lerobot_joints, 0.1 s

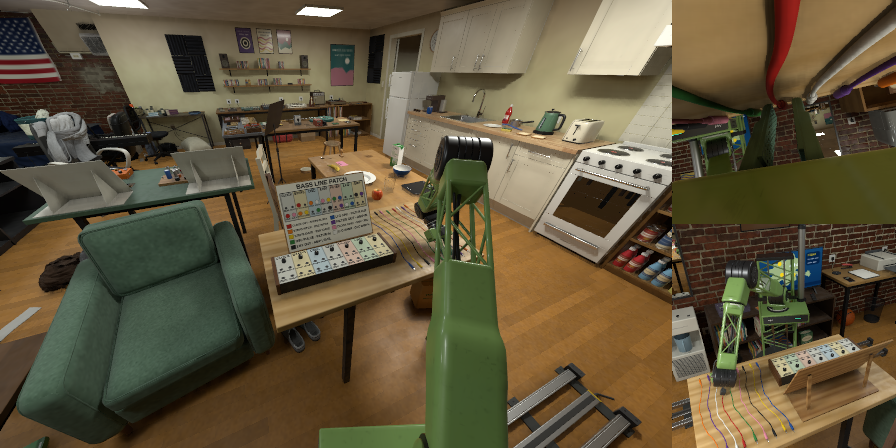R joints 17 56 87 -30 87 -21, 746 -336 808, -77 -28 -57, 34 -94 0, 22. Torso joints 554. Base. Head -2 35. Camera 28 192 1493, 82 -3 -57, -3 -100 0
{"j1.pos": 17.1, "j2.pos": 55.8, "j3.pos": 86.8, "j4.pos": -29.5, "j5.pos": 86.6, "j6.pos": -21.4, "grip.pos": 21, "t1.pos": 553.7, "forward.pos": 0.0, "left.pos": 0.0, "turn_left.pos": 0.0, "pan.pos": -1.9, "tilt.pos": 34.7}

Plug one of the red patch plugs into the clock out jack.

{"j1.pos": 17.1, "j2.pos": 55.8, "j3.pos": 86.8, "j4.pos": -29.5, "j5.pos": 86.6, "j6.pos": -21.4, "grip.pos": 17, "t1.pos": 553.6, "forward.pos": 0.1, "left.pos": 0.0, "turn_left.pos": 0.0, "pan.pos": -2.0, "tilt.pos": 34.7}
